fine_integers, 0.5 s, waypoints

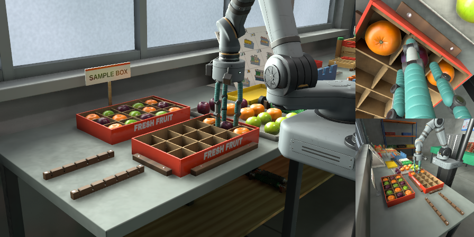R 435 16 59, 0 0 -100, -19 -98 0, 52. Base. Camera -337 1021 497, 66 -67 -33, -71 -71 1
43457,1554,5935,-31249,2976,33,5151,0,0,0

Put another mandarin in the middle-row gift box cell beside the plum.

46870,-3485,9357,-31295,1964,58,6552,-4,-5,0
